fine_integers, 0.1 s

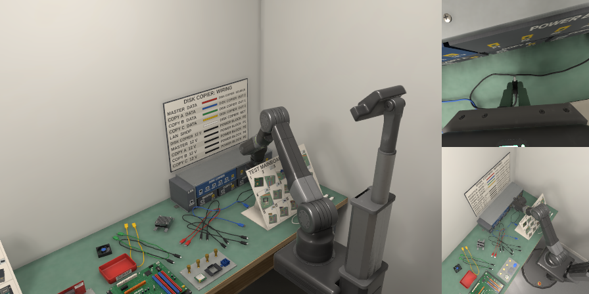R 641 -238 68, 15 -1 -99, -13 -99 -1, 10. Base. Camera -664 1061 1189, 69 -57 -44, -65 -76 -4
64138,-23847,6770,31223,-2021,2423,977,0,0,0

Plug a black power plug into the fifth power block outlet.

63875,-29500,7369,31165,-1871,2377,0,-6,7,1
